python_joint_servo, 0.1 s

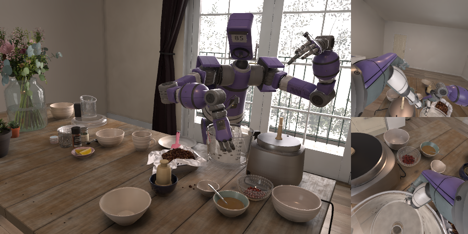R joints 102 54 -68 95 77 -75 64, 564 -202 105, -28 43 -86, 88 -23 -41, 0, tips 16 37 124, 22 50 125, 7 53 125, -13 51 121. L joints 102 32 -15 109 -99 78 -131, 510 59 474, 3 -80 -59, -87 27 -41, 96, tips 15 12 123, 21 -106 124, 4 -106 125, -13 -107 122. Torso joints 341. Camera 1590 -619 539, -95 16 -28, 16 99 3
right.servo_j([1.781, 0.941, -1.181, 1.660, 1.338, -1.310, 1.109])
right.gripper.move(0.000)
right.move_thumb(0.016, 0.037, 0.124)
right.move_index(0.022, 0.050, 0.125)
right.move_middle(0.007, 0.053, 0.125)
right.move_ring(-0.013, 0.051, 0.121)
left.servo_j([1.779, 0.560, -0.269, 1.908, -1.724, 1.365, -2.280])
left.gripper.move(0.096)
left.move_thumb(0.015, 0.012, 0.123)
left.move_index(0.021, -0.106, 0.124)
left.move_middle(0.004, -0.106, 0.125)
left.move_ring(-0.013, -0.107, 0.122)
torso.move(0.341)

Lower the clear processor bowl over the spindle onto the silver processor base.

right.servo_j([1.801, 0.941, -1.170, 1.658, 1.360, -1.340, 1.108])
right.move_thumb(0.020, 0.071, 0.106)
right.move_index(0.019, 0.031, 0.115)
right.move_middle(0.005, 0.041, 0.119)
right.move_ring(-0.012, 0.045, 0.119)
left.servo_j([1.778, 0.560, -0.268, 1.910, -1.724, 1.365, -2.279])
